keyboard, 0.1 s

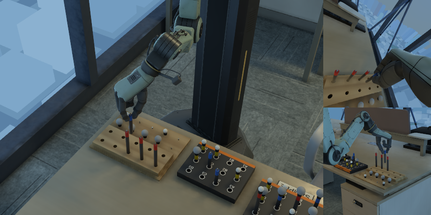R -99 1030 1063, -7 100 -3, -90 -8 -42, 0, tips 18 43 148, 22 69 150, 8 53 77, -14 50 69. Camera 1204, 0 68 73, 100 0 0

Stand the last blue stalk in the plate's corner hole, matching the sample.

> d23 r5 s6
